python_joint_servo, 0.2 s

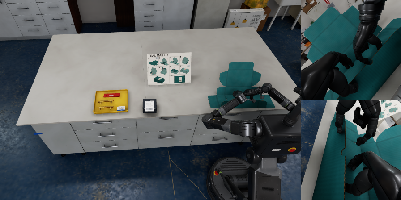R joints 55 23 -51 88 64 -71 -20, 518 -33 18, 1 0 -100, 41 91 1, 45, tips 15 17 124, 24 77 126, 7 76 126, -10 41 66, -21 39 59. L joints 45 30 -49 120 23 -80 41, 484 65 74, 21 -8 -98, -92 34 -22, 50, tips 13 -17 124, 24 -82 125, 6 -82 125, -10 -40 66, -21 -39 60. Torso joints 273. Base. Camera -690 865 1466, 65 -2 -76, -3 -100 0
right.servo_j([0.951, 0.403, -0.886, 1.528, 1.124, -1.235, -0.347])
right.gripper.move(0.045)
right.move_thumb(0.015, 0.017, 0.124)
right.move_index(0.024, 0.077, 0.126)
right.move_middle(0.007, 0.076, 0.126)
right.move_ring(-0.010, 0.041, 0.066)
right.move_little(-0.021, 0.039, 0.059)
left.servo_j([0.786, 0.528, -0.859, 2.094, 0.405, -1.394, 0.716])
left.gripper.move(0.050)
left.move_thumb(0.013, -0.017, 0.124)
left.move_index(0.024, -0.082, 0.125)
left.move_middle(0.006, -0.082, 0.125)
left.move_ring(-0.010, -0.040, 0.066)
left.move_little(-0.021, -0.039, 0.060)
torso.move(0.273)
base.move(0.000, 0.000, 0.000)

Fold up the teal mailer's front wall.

right.servo_j([0.930, 0.404, -0.893, 1.516, 1.120, -1.217, -0.364])
right.gripper.move(0.029)
right.move_thumb(0.016, 0.021, 0.124)
right.move_ring(-0.010, 0.040, 0.066)
left.servo_j([0.808, 0.508, -0.862, 2.108, 0.473, -1.503, 0.723])
left.gripper.move(0.068)
left.move_thumb(0.012, -0.003, 0.124)
left.move_index(0.024, -0.086, 0.125)
left.move_middle(0.006, -0.086, 0.126)
